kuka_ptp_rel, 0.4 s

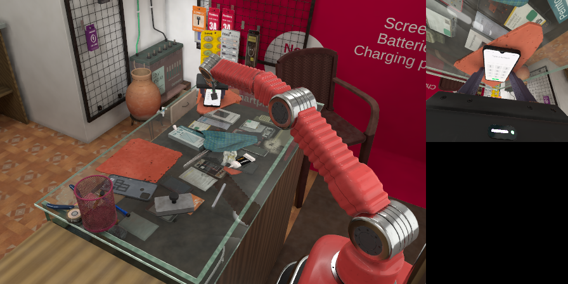R joints 26 58 41 -31 51 52, 780 -499 24, 28 -59 -76, 91 42 0, 73. Camera 124 761 772, 37 -73 -58, -88 -48 4

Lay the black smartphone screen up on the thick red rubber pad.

PTP_REL {A1 0.00, A2 -0.04, A3 -0.07, A4 0.05, A5 0.09, A6 -0.08}
GRIP(82.7)
